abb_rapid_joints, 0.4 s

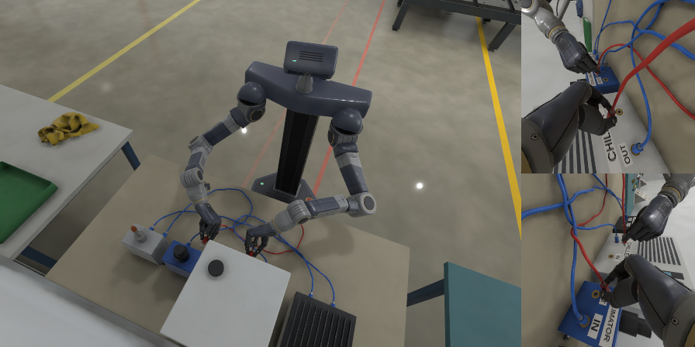R joints 39 63 -56 79 76 -60 -85, 657 -152 95, 74 1 -68, -1 100 0, 4, tips 16 33 124, 16 59 125, 7 45 63, -10 43 56, -22 42 50. L joints 29 70 -68 83 66 -50 -61, 644 31 106, 74 0 -67, 0 100 0, 4, tips 17 -33 124, 17 -59 126, 7 -45 62, -10 -43 55, -22 -42 51. Torso joints 464. Base. Camera 945 148 1058, -55 -19 -81, -37 93 4
T_ROB_R: MoveAbsJ [39.5,62.6,-56.1,79.2,75.7,-60.1,-85.3], vmax, fine, tool0;
T_ROB_R: g_MoveTo 4.4;
T_ROB_R: Set_thumb [15.8,33.0,124.4];
T_ROB_R: Set_index [15.6,59.5,125.0];
T_ROB_R: Set_middle [7.0,45.4,62.6];
T_ROB_R: Set_ring [-10.1,43.1,55.8];
T_ROB_R: Set_little [-21.9,41.7,50.4];
T_ROB_L: MoveAbsJ [29.0,70.4,-67.9,82.9,65.8,-50.4,-60.5], vmax, fine, tool0;
T_ROB_L: g_MoveTo 3.9;
T_ROB_L: Set_thumb [16.5,-33.4,123.8];
T_ROB_L: Set_index [16.6,-59.3,125.7];
T_ROB_L: Set_middle [6.5,-45.4,62.5];
T_ROB_L: Set_ring [-10.4,-42.8,55.4];
T_ROB_L: Set_little [-22.0,-41.5,50.5];
Set_torso [464.2];
Set_base [0.0,0.0,0.0];

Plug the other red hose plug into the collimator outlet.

T_ROB_R: MoveAbsJ [37.7,61.3,-56.8,72.5,79.6,-59.1,-93.0], vmax, fine, tool0;
T_ROB_R: g_MoveTo 0.0;
T_ROB_R: Set_thumb [15.3,47.4,119.6];
T_ROB_R: Set_index [17.6,45.8,120.1];
T_ROB_R: Set_middle [6.9,44.6,63.2];
T_ROB_R: Set_ring [-10.7,42.5,55.6];
T_ROB_R: Set_little [-21.2,40.9,51.1];
T_ROB_L: g_MoveTo 0.0;
T_ROB_L: Set_thumb [17.7,-46.0,119.7];
T_ROB_L: Set_index [18.2,-46.6,121.5];
T_ROB_L: Set_ring [-10.5,-43.0,55.0];
T_ROB_L: Set_little [-21.6,-41.5,50.6];
